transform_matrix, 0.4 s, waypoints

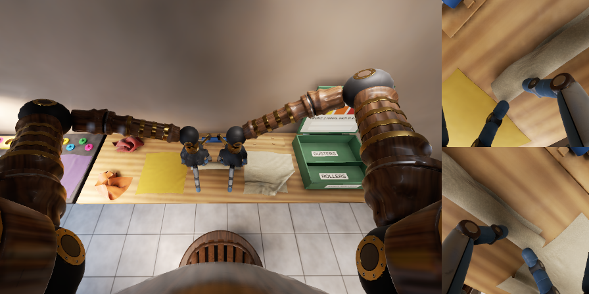R 542 -59 53, 9 1 -100, -11 -99 -2, 40, tips 0 -30 179, 146 0 157, 0 30 179, -146 0 158. L 543 126 53, 9 0 -100, 10 -99 1, 39, tips 0 29 179, 146 0 158, 0 -29 179, -146 0 157. Base. Head 0 56. Camera 107 1 872, 56 0 -83, 0 -100 0
right matrix: 0.990 -0.107 0.087 0.542 -0.108 -0.994 0.006 -0.059 0.086 -0.015 -0.996 0.053; gripper: 0.040; thumb: 0.000 -0.030 0.179; index: 0.146 0.000 0.157; middle: 0.000 0.030 0.179; ring: -0.146 0.000 0.158
left matrix: 0.991 0.101 0.087 0.543 0.102 -0.995 -0.004 0.126 0.086 0.013 -0.996 0.053; gripper: 0.039; thumb: 0.000 0.029 0.179; index: 0.146 0.000 0.158; middle: 0.000 -0.029 0.179; ring: -0.146 0.000 0.157
base: 0.000 0.000 0.000
head: -0.001 0.978

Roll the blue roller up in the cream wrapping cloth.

right matrix: 0.990 -0.108 0.086 0.570 -0.109 -0.994 0.004 -0.060 0.085 -0.013 -0.996 0.051; gripper: 0.041; index: 0.145 0.000 0.158; ring: -0.146 0.001 0.158
left matrix: 0.991 0.102 0.086 0.571 0.102 -0.995 -0.002 0.126 0.085 0.011 -0.996 0.050; gripper: 0.040; thumb: 0.000 0.030 0.179; index: 0.145 0.000 0.158; ring: -0.146 0.000 0.158
